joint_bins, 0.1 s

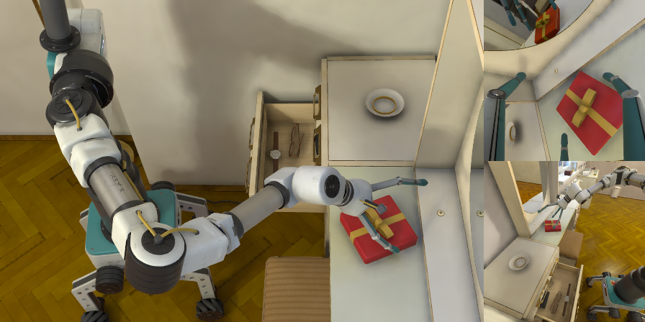R joints 103 69 -113 111 54 -36 -135, 738 -324 354, 64 20 -74, -71 -22 -67, 175, tips 0 -96 200, 83 49 199, -84 49 200. Torso joints 230. Camera 437 -1070 1566, -3 61 -79, 99 -7 -9

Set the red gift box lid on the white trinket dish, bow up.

126 127 125 127 123 131 132 255 128 128 128 128 128 128 128 128 128 128
